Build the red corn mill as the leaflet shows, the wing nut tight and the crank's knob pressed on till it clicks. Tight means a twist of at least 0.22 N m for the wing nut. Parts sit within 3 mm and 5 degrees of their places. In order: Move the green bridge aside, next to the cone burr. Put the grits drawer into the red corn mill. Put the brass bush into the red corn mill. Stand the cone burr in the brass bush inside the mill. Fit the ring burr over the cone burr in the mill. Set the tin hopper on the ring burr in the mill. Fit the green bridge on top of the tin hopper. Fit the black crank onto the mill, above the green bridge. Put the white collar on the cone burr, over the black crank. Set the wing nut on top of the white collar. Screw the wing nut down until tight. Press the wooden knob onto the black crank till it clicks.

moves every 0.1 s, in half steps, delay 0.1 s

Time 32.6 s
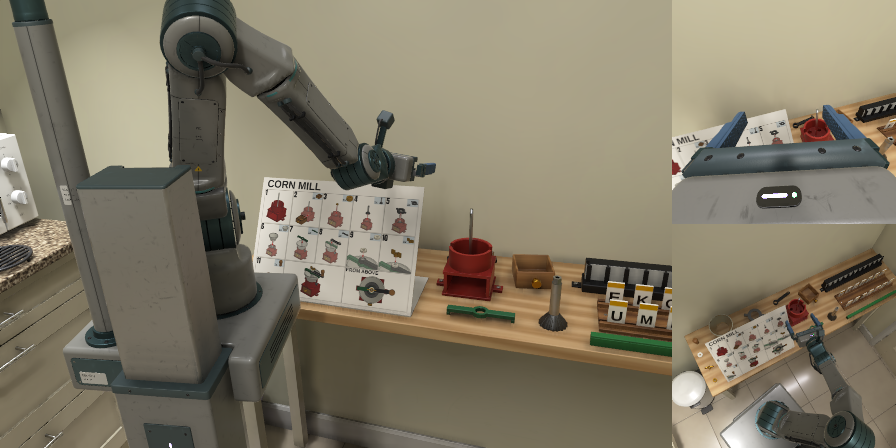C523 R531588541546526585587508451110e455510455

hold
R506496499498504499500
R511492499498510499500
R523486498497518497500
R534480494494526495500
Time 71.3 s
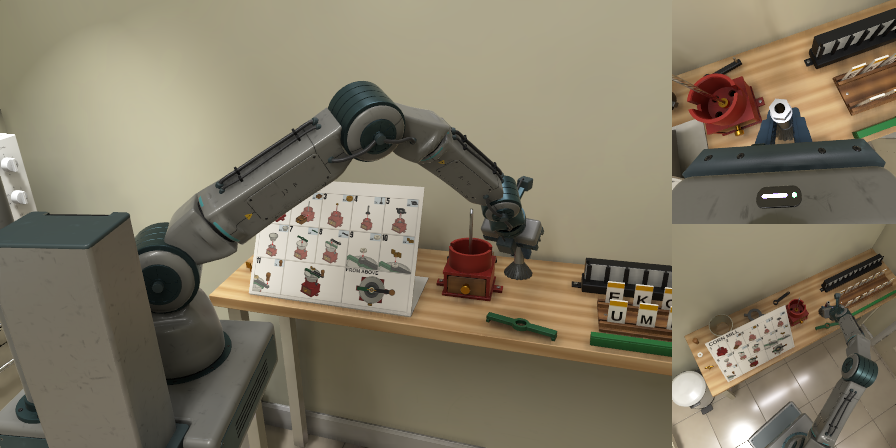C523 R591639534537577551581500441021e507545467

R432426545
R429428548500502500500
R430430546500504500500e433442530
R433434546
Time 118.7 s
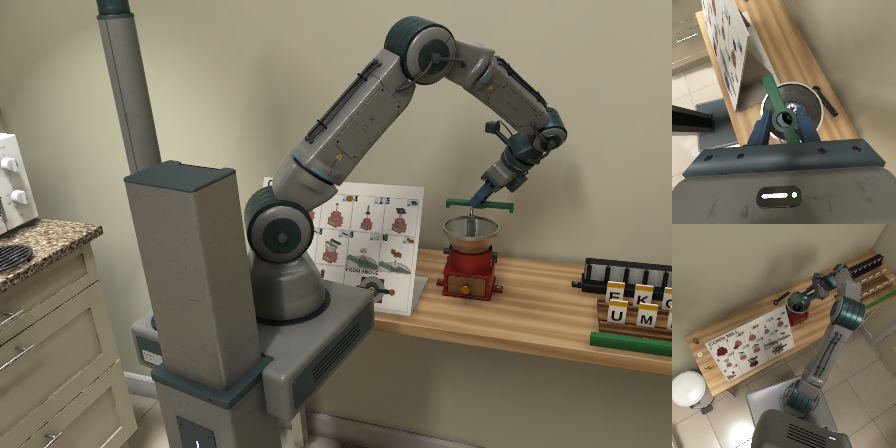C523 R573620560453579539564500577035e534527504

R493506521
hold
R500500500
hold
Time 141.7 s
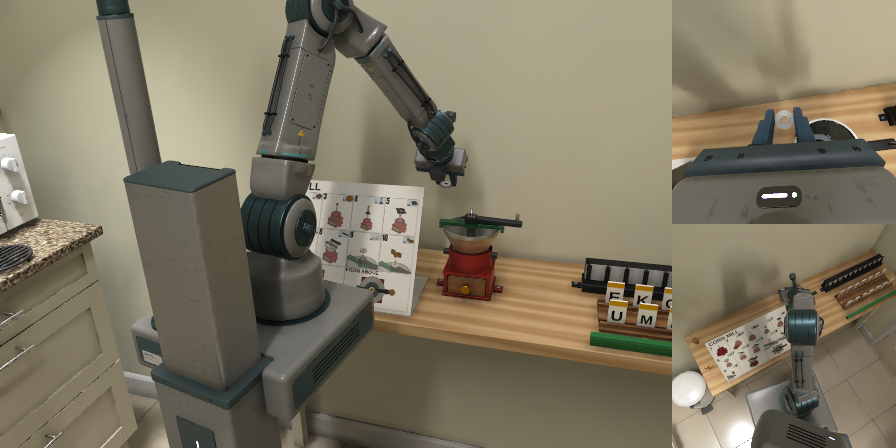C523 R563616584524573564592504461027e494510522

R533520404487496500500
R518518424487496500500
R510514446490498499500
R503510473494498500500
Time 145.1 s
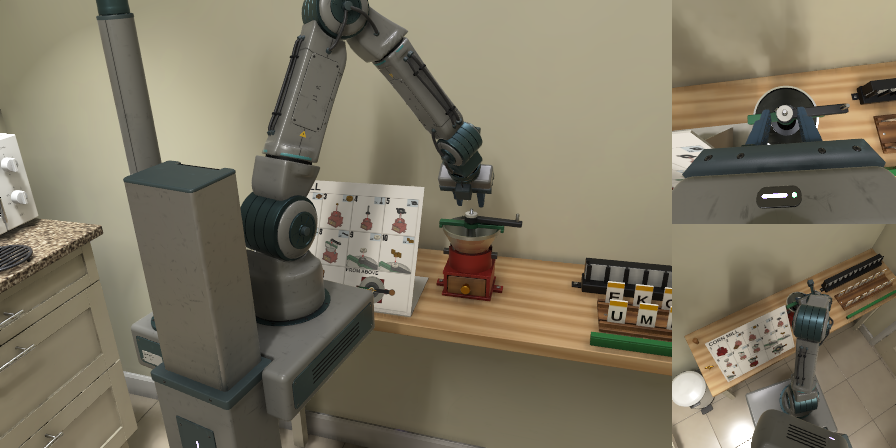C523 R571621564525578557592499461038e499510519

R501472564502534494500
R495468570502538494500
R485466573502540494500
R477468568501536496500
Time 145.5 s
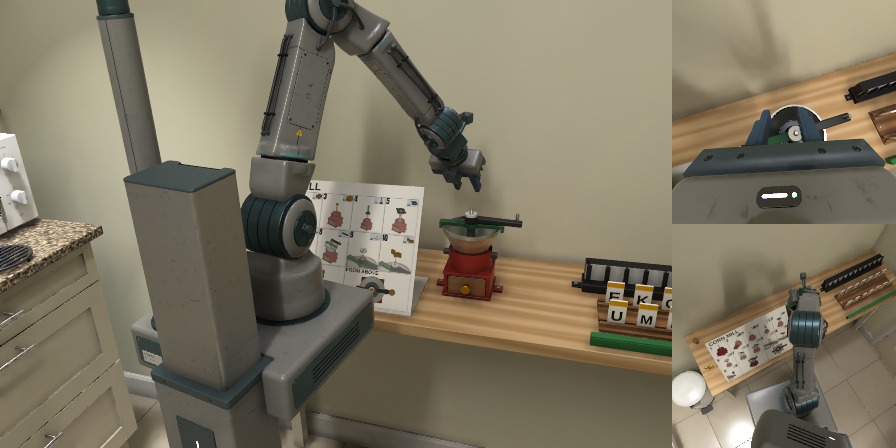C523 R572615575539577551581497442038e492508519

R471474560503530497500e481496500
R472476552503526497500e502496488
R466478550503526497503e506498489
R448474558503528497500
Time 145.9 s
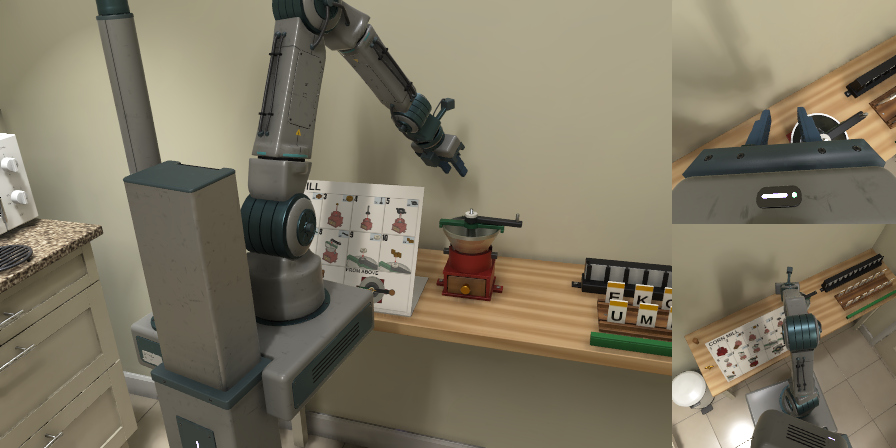C523 R568610586551575543567496426038e488507519

R431472571506530496500
R417472575506530496500
R415476568506528496500
R411476562506526496500
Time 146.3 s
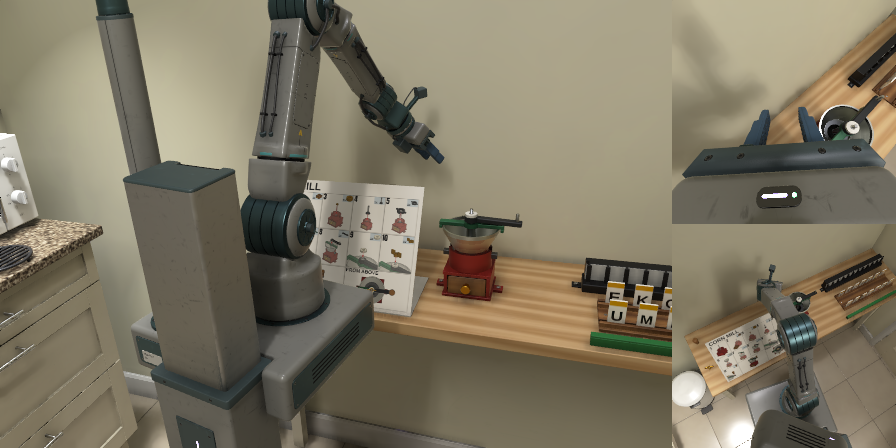C523 R555604601562571533549498413041e485508522

R408476559506522496500
R402480557506520496500
R403482555506518496500
R400482552506516496500
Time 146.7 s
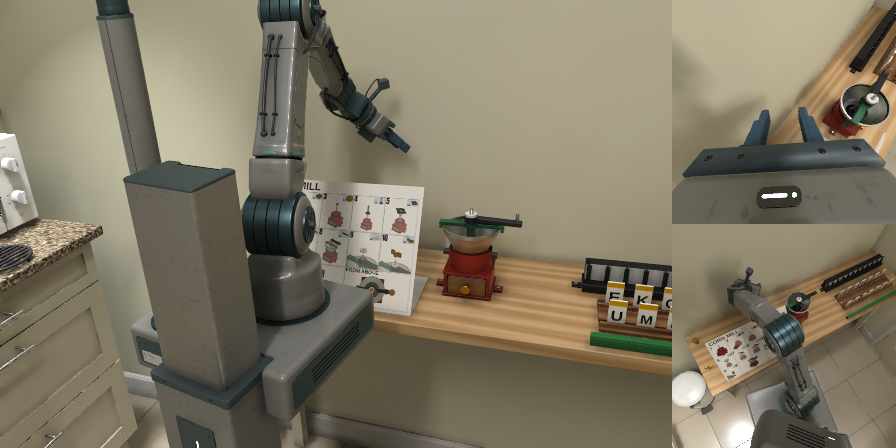C523 R537599614569568525534500406041e478510529

R398482550506514496500
R397486547506514496500
R396488545506514496500
R395494542506512496500
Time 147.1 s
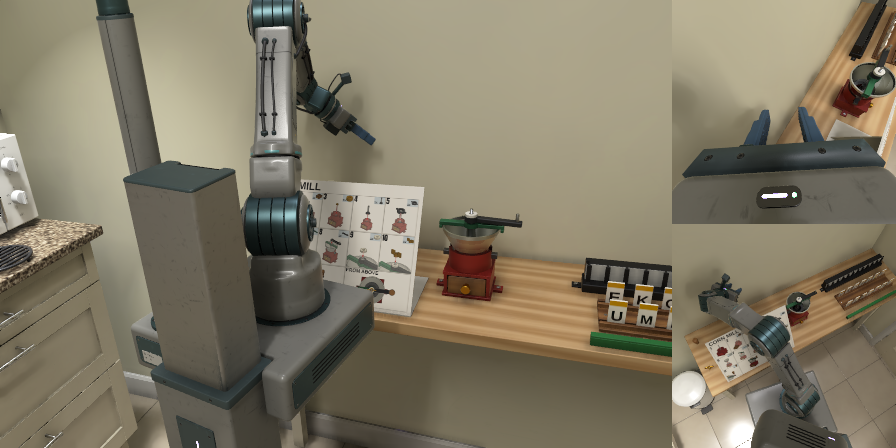C523 R516595624573565520524504403041e471513537

R392500537506512496500
R392510532503514497500
R392518526503514499500
R392528518503514499500
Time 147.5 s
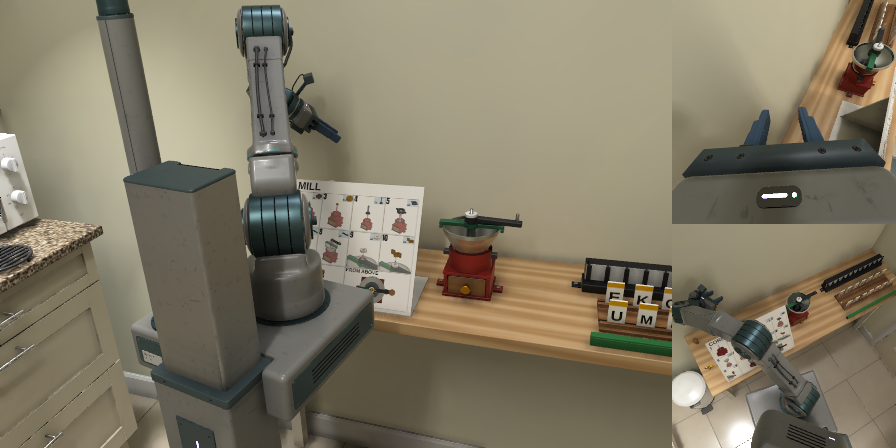C523 R495595632577562516515507401041e463520546

R393538510502514501500
R396552502501516503500
R403562494501516504500
R410572484500516506500
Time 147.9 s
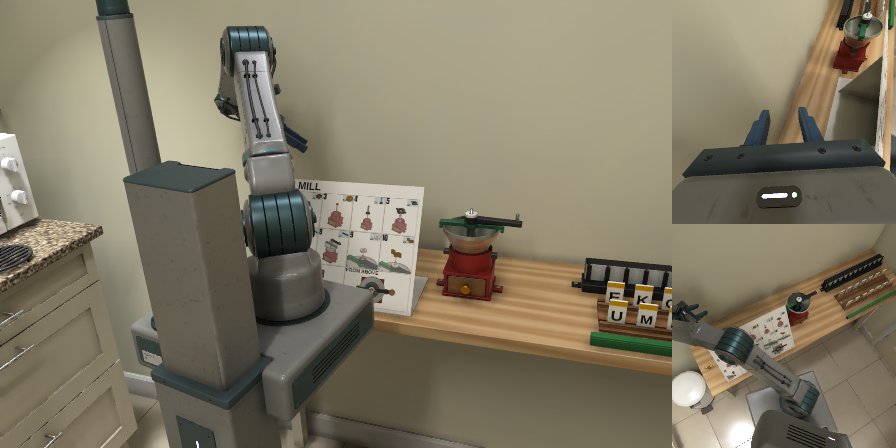C523 R475601635578562510506508400041e452530555

R417578476499514508500
R426586470499514510500
R432590464498512512500
R440594458498512512500
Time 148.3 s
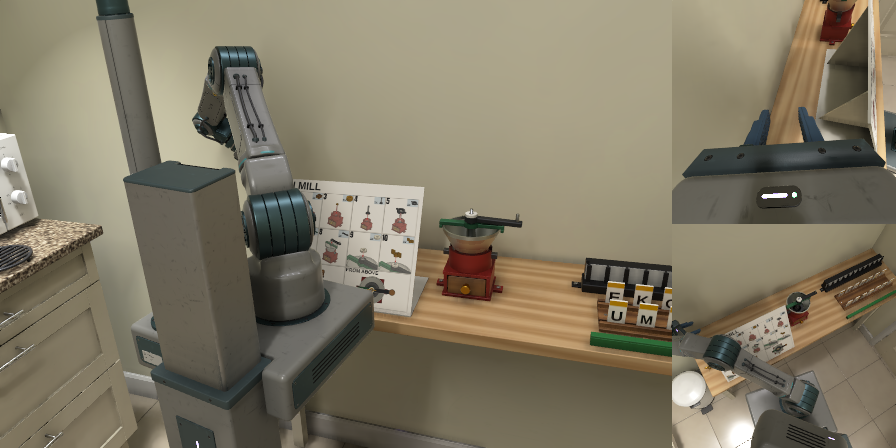C523 R456618632575566501493508401041e444539561

R445596456498512512500
R451598451497512514500
R456598449497510514500
R463598447497510514500
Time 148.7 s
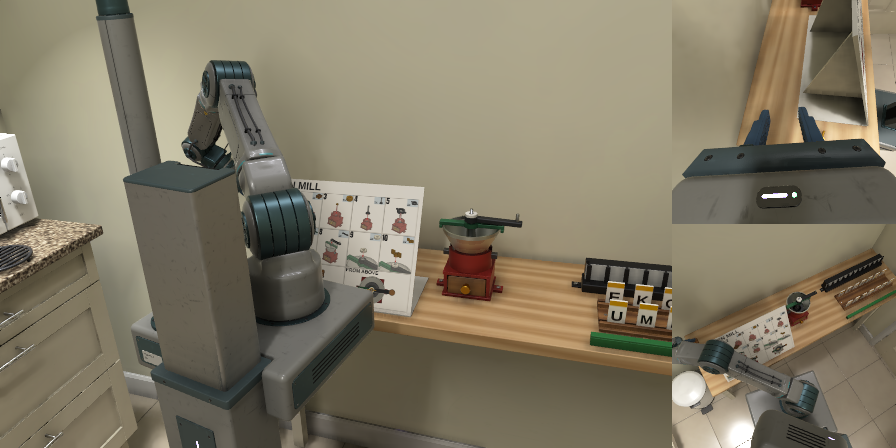C523 R445635624570572494486506401041e440546564

R465598448497508514500
R470596447497508514500
R475586451497506514500
R483564463498506512500
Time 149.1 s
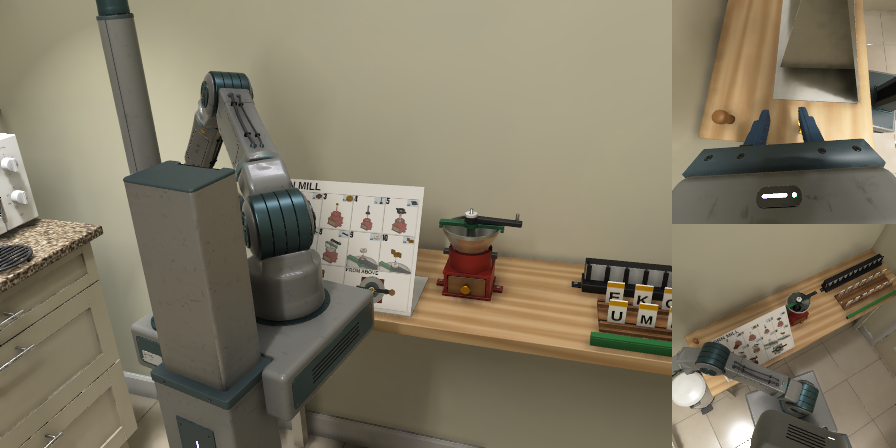C523 R437655614562578489479503402041e438552567

R489542475
R496520488499502504500
hold
hold
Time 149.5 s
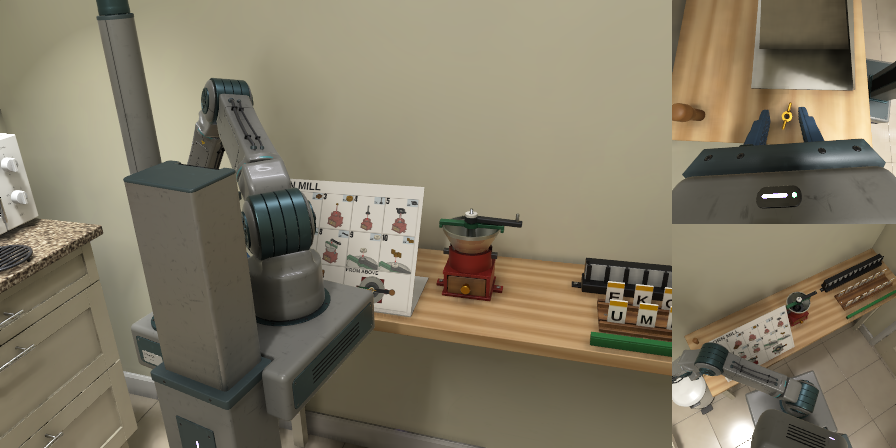C523 R434667607556581486476500403041e437556568

hold
R503514497500504500500
R506530494502506501500
R511542493500506500500
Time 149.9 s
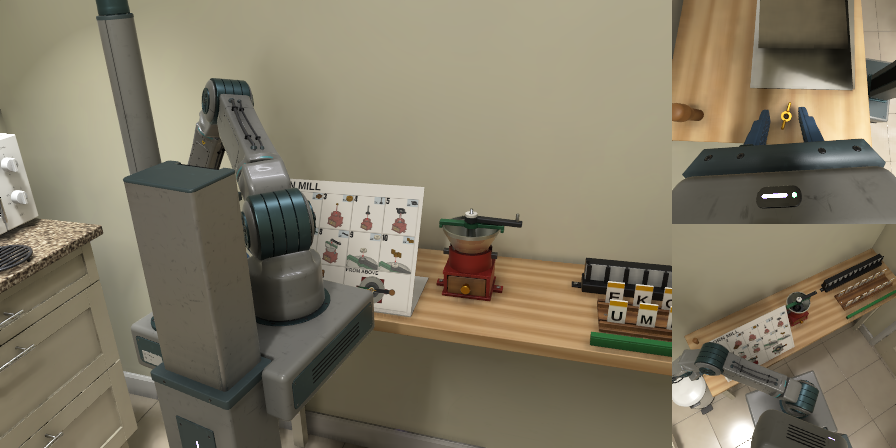C523 R434668607556582485475500403041e437556569

R510538495
R507524498
hold
hold
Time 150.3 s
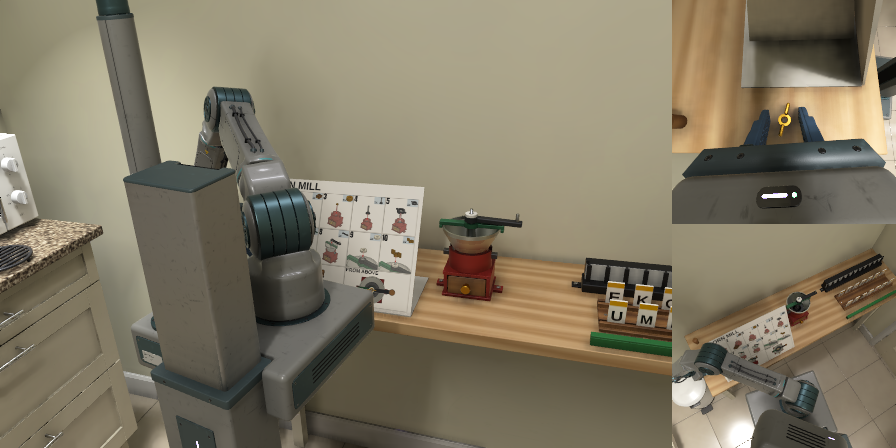C523 R436676606555582484472500404041e437561571

R500498500502500501460
hold
hold
hold
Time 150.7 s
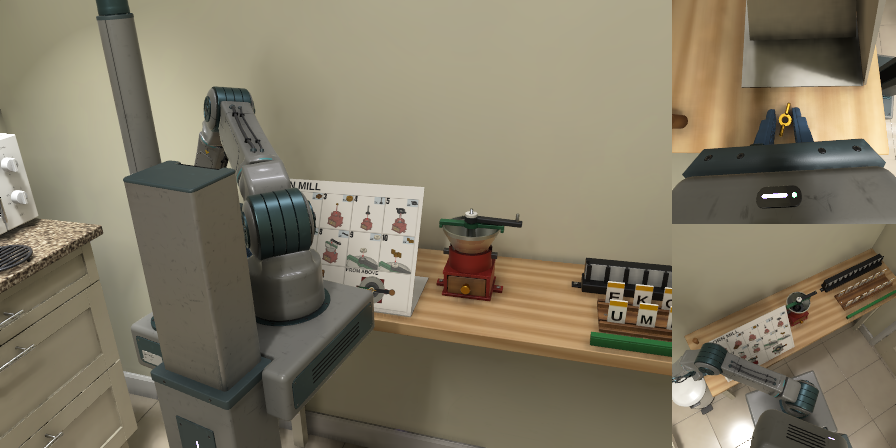C523 R436676606555582484472500404017e437560570

hold
hold
R499482502
R497464508499500502500
R493450527497500508500
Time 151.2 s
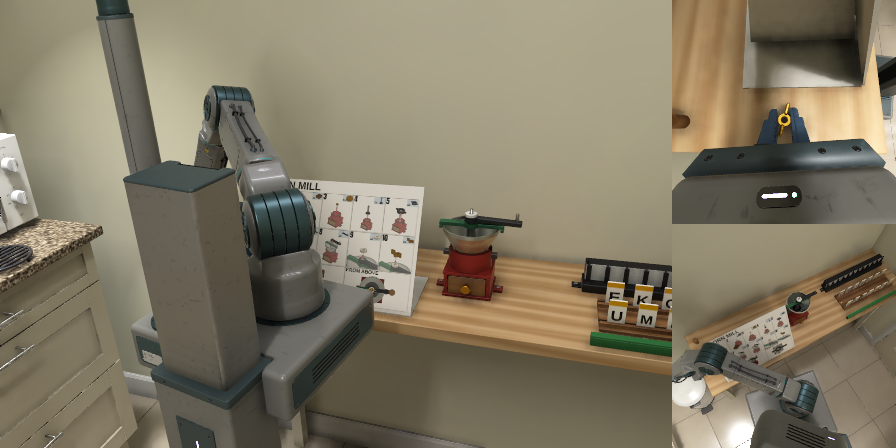C523 R436674606555582484472501404017e437560570

R489448549494498513500
R492440571492496516500
R497432582492492518500
R514424581490486518500
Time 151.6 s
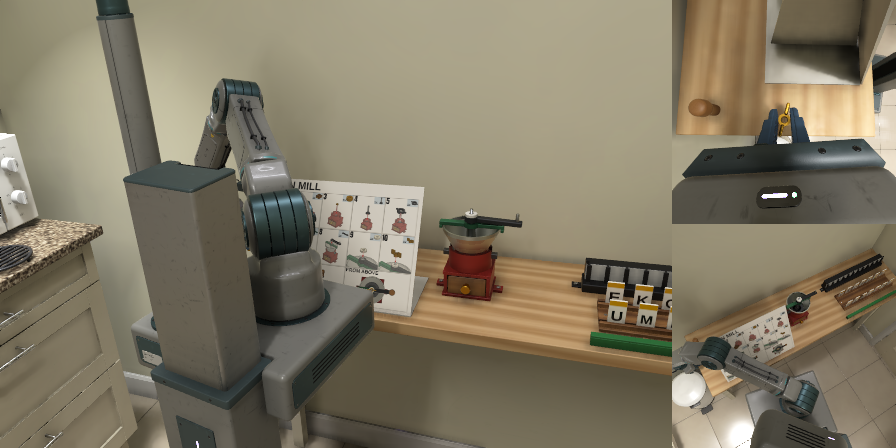C523 R434662617548586482474494404017e442557571

R532424574490478516500
R553428562492472510500
R566430548496470507500
R580438532497466503500
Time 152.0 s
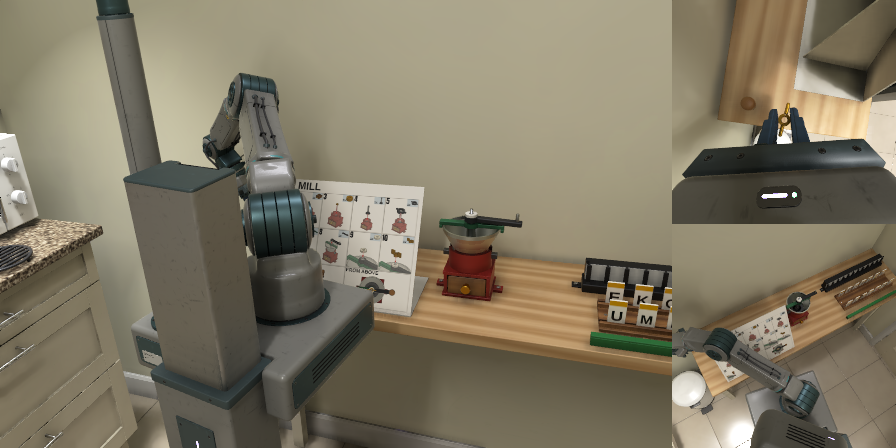C523 R440649630543589483488487402017e451555572

R590442520498464499500
R599450509499462497500
R601454501501462496500
R606458494504462495500
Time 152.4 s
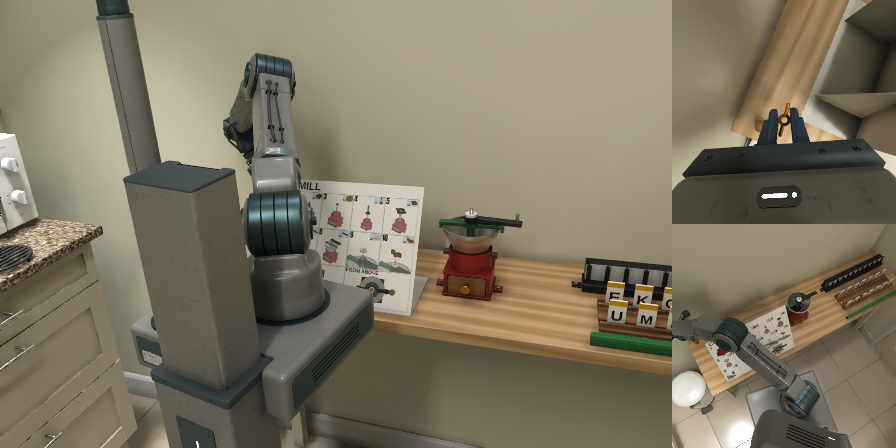C523 R460636634546589493516484402017e462545568

R605462490506462494500
R606466486508462494500
R606468481508462494500
R607470478508462494500
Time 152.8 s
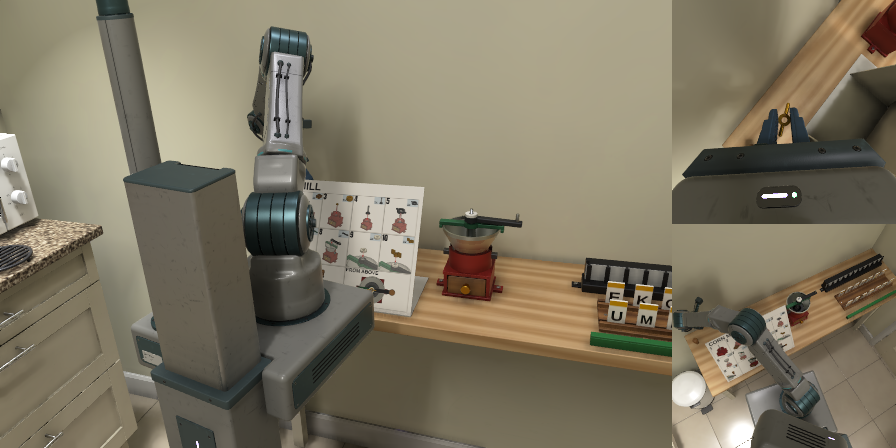C523 R479630632549587508538487408017e472531558

R605472477510462495500
R604474474510462495500
R603476472512462496500
R603478470512464496500
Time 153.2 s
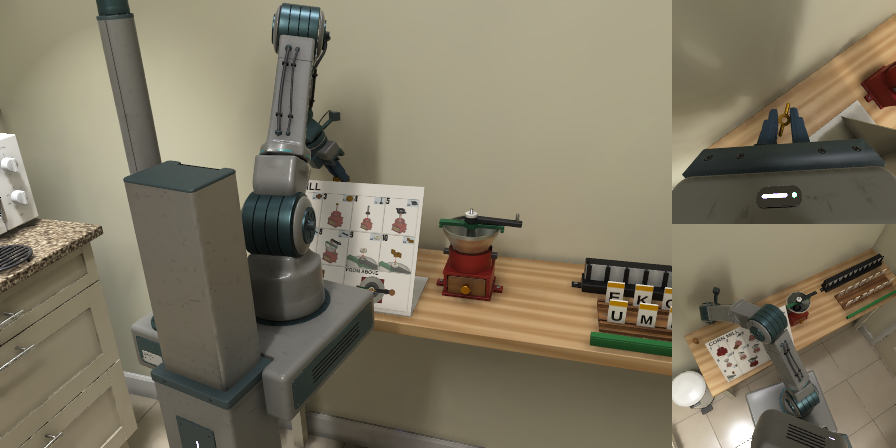C523 R502623626547584528563491423017e481520545

R601478469511464498500
R600478469511462498500
R596480467511462498500
R595482465511462499500
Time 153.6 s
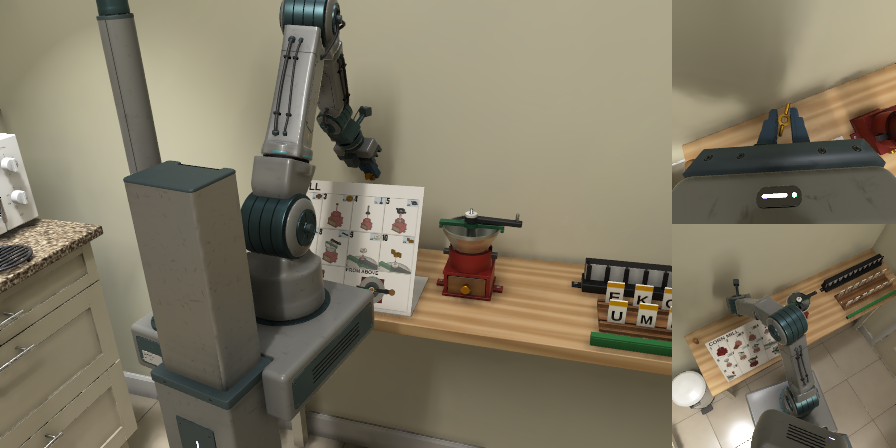C523 R522619620539580546581494442017e488513532

R591484462510462501500
R588484458508462501500
R585486457508462501500
R583486457508460503500
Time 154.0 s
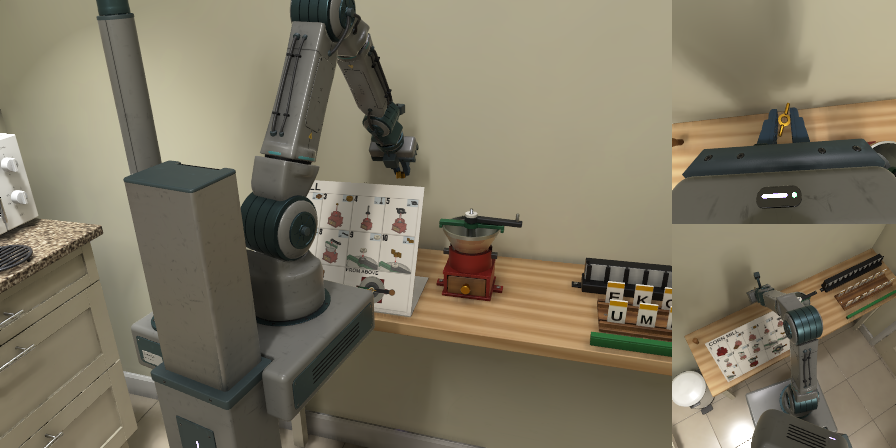C523 R540616611524577559594497465017e494510523

R580490451506460502500
R576494446504460501500
R570496444504460501500
R567498441501460503500
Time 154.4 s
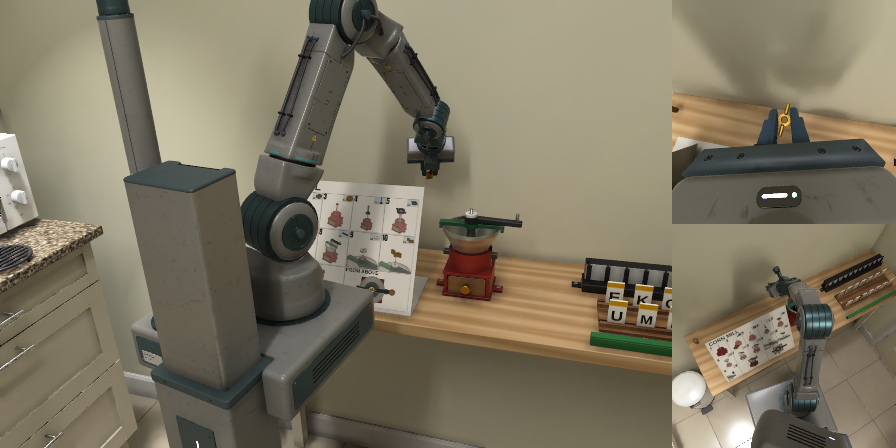C523 R555615600506575566600499492017e503511518

R562500437499462502500
R555504432497462501500
R548508428496460501500
R542514421494460498500
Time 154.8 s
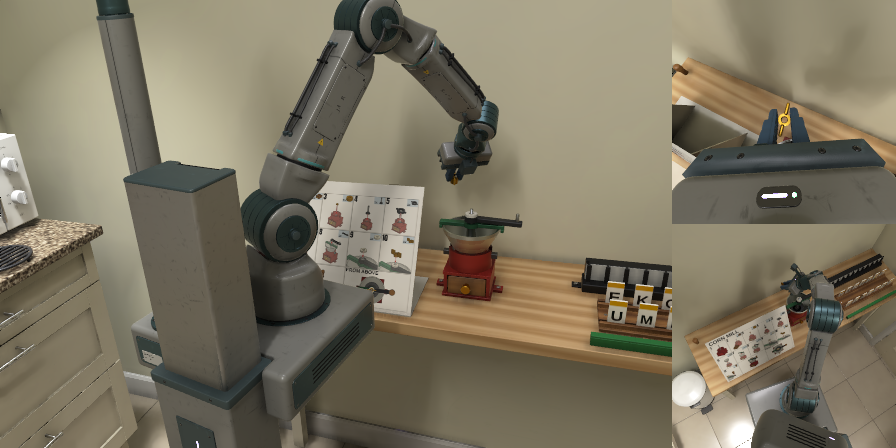C523 R567615587487576564598501519017e514516516

R534518419492462497500
R522520417491466495500
R514522422489470494500
R504520438491476495500
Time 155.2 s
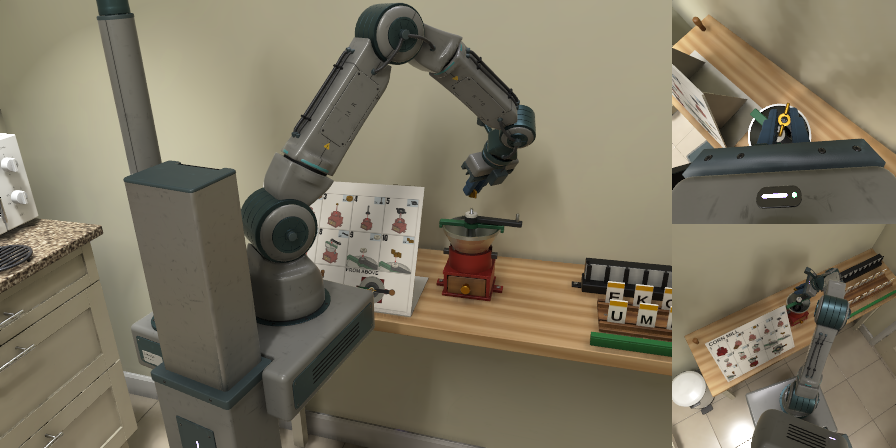C523 R573619570473579555590501544017e522520514

R502516458493484496500
R501508479
R498502493
R498500499
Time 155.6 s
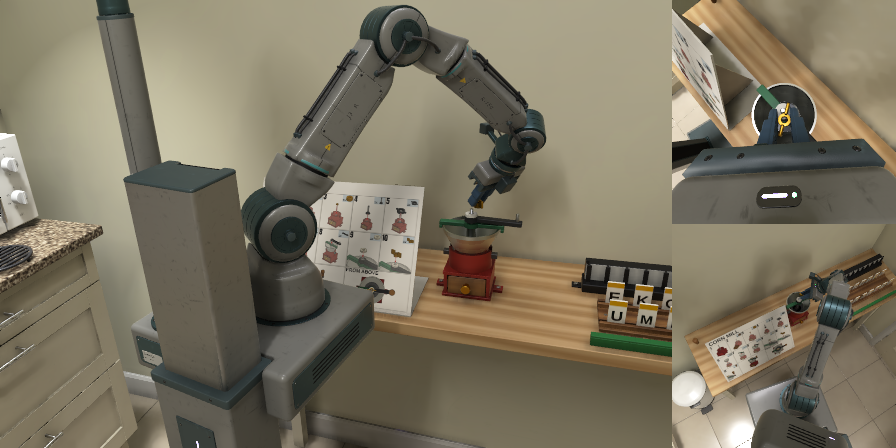C523 R574621563470582549585500552017e524521512

hold
hold
R495502509
R488506515
R485508518501500498500
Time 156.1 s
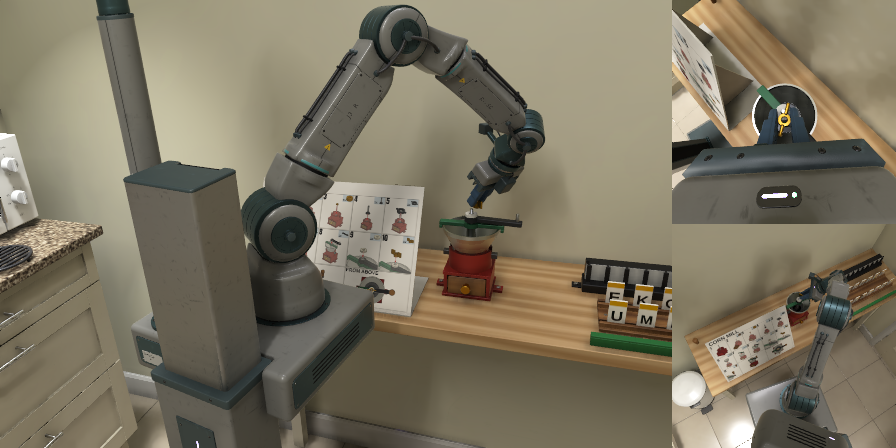C523 R573622563470582549585500552017e524521512

R488508515
R493506508
R499510504
R500512500
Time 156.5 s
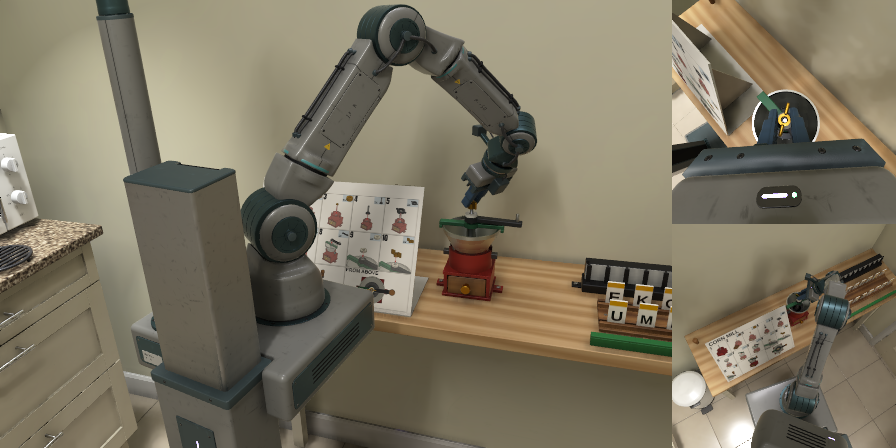C523 R571623566471582549585499552017e523521514

R500512500
R500510500
R500508500
R500506500500506500500
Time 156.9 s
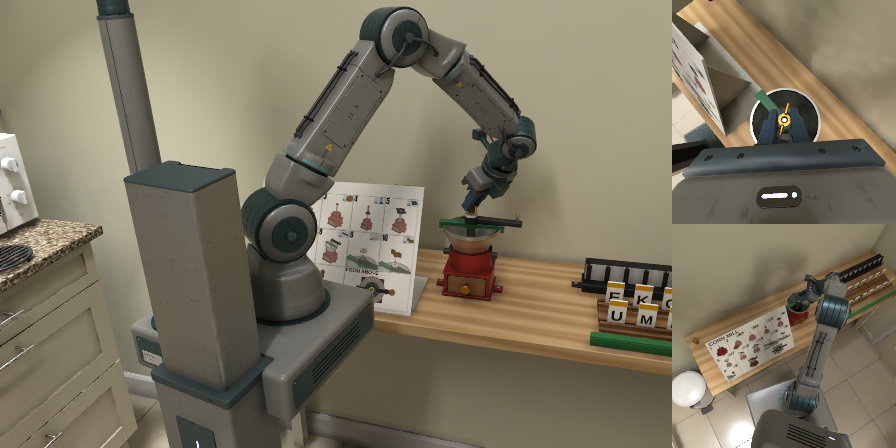C523 R571625566471582549585499552017e524522514

R500506500500512500500
R500506500500522500500
R502506501499530502500
R502506501499536502500
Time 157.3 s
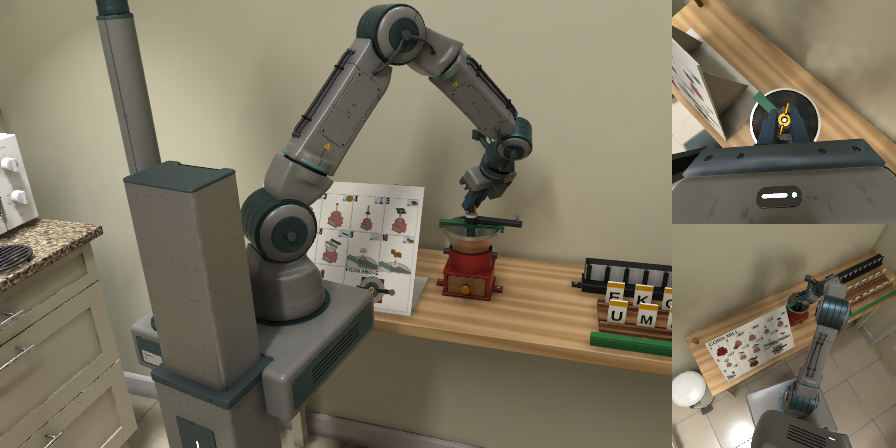C523 R571625566475582551589499545017e523521513

R502506501500538500500
R503506499499536502500
R503506499499534502500
R501506498499526502500
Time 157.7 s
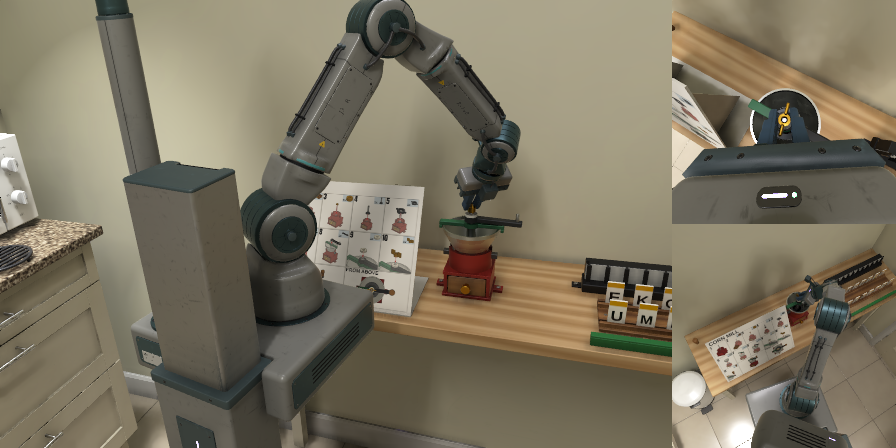C523 R572625567490582557598499519017e519517512

R501506498497518501500
R501506498497510501500
hold
hold
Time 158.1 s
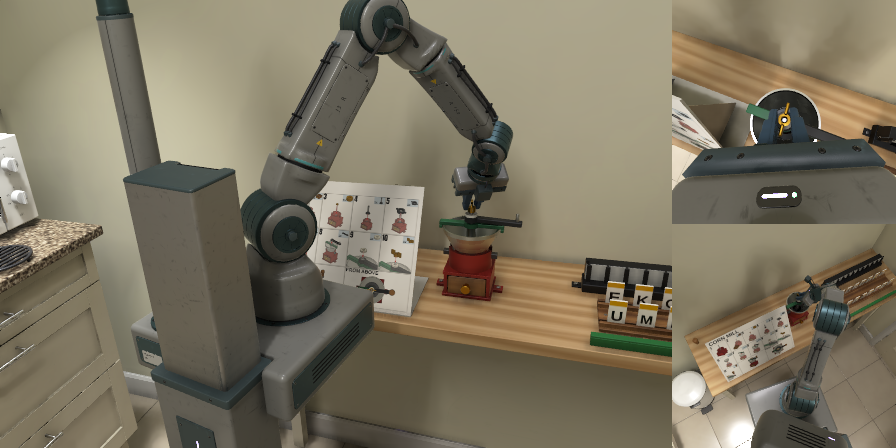C523 R572625567496582558600499508017e516516511

R499506497499500502539
hold
hold
hold
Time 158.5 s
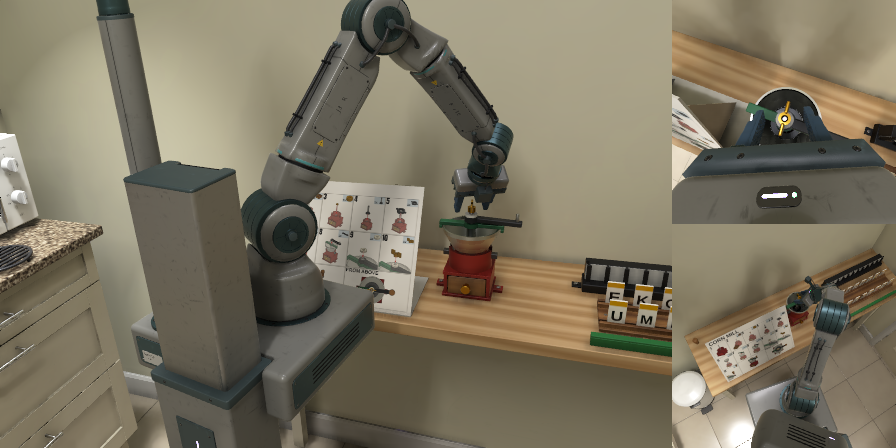C523 R572626566496582558600500508056e516516511

R501498503
R511488512500504500500
R520480522500508500500
R529482527500512500500
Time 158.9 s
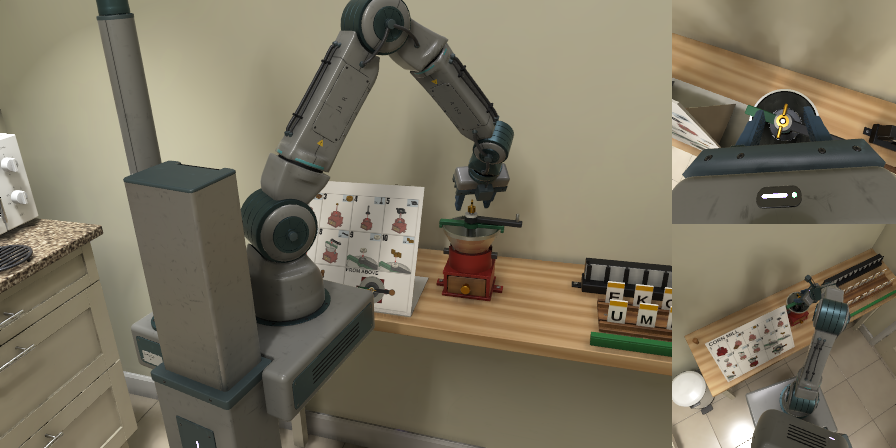C523 R573625568497582558600500506056e516516512

R536492525502514501500
R544500513503516499500
R548500495503518499500
R540500476503520499500
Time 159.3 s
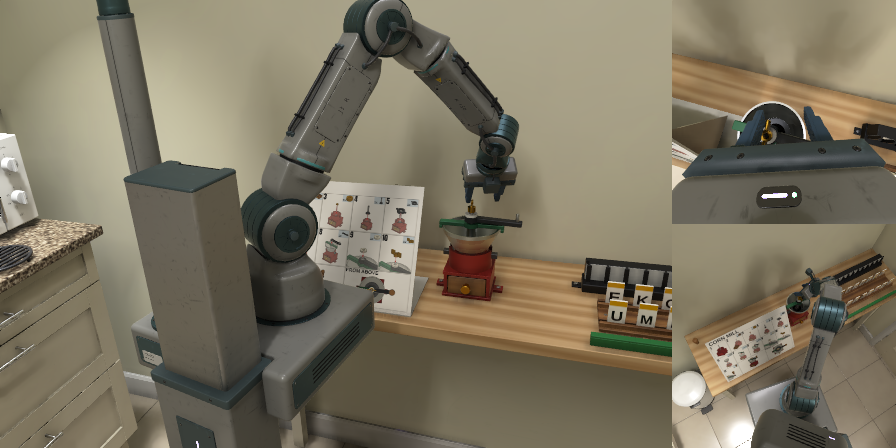C523 R580623572501581558600500498056e517517514

R533500460503520499500
R515502450503518499500
R495502447502516501500
R475502455502518501500
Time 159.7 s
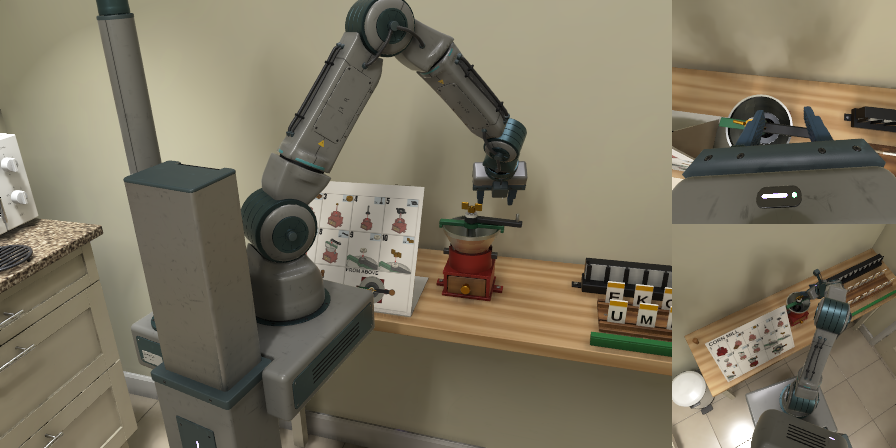C523 R585623564510580559599500483056e518517511

R460502467500516500500
R452500492501512498500
R455500514500508500500
R465500534
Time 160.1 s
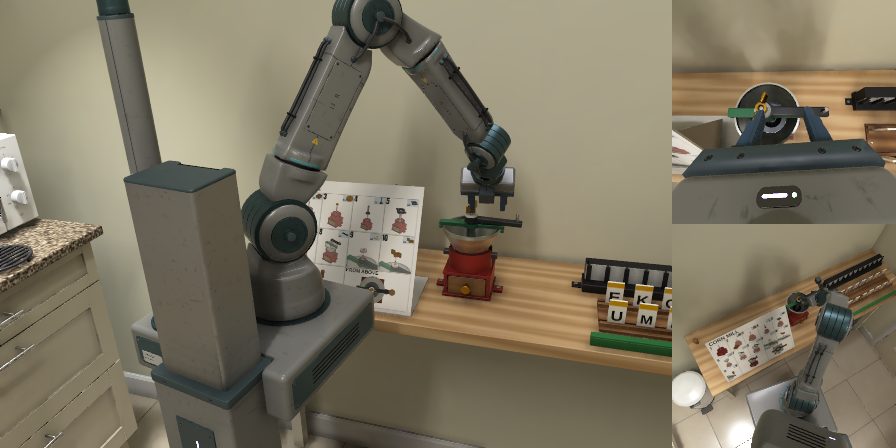C523 R580623559517579559596499473055e513513507

R480502546
R502504549
R521506545
R536504529
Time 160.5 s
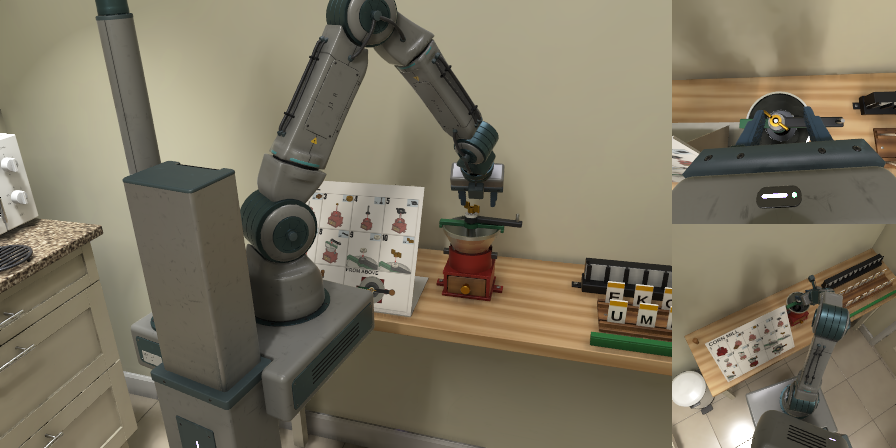C523 R577623567517579558596500471056e511512509

R545502511
R544500483
R537500466
R518500455
